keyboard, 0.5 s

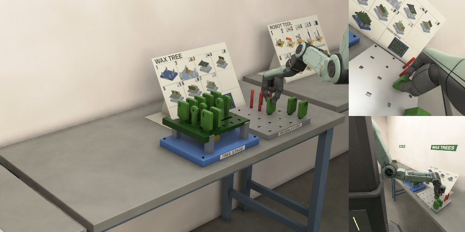R 412 792 2135, -4 100 4, -65 -6 75, 2, tips 20 41 149, 21 73 150, 8 53 89, -13 48 80. Base. Camera 863, 1 38 93, 100 -2 0

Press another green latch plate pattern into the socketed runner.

> a1 r15 s2 x2 thumb 1 7 -3 index 1 -6 -2 middle 0 0 -8 ring 0 0 -5
